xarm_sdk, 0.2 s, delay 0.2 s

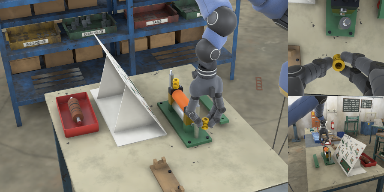R 684 15 140, 1 0 -100, -98 17 -1, 12, tips 0 -17 176, 15 18 178, -15 17 178. Base. Camera 1438 1013 1034, -39 -75 -54, -87 49 -3
arm.set_servo_cartesian([683.9, 14.8, 140.2, -179.5, 0.4, -99.9])
arm.set_gripper_position(68)
arm.move_thumb(0.0, -16.8, 176.4)
arm.move_index(15.2, 18.4, 177.7)
arm.move_middle(-15.2, 17.3, 178.1)
base.move(0.0, 0.0, 0.0)

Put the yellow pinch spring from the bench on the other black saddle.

arm.set_servo_cartesian([674.6, -27.8, 208.7, -179.6, 0.0, -99.9])
arm.set_gripper_position(0)
arm.move_thumb(0.0, -8.0, 173.2)
arm.move_index(15.2, 12.0, 175.3)
arm.move_middle(-15.2, 11.2, 175.8)
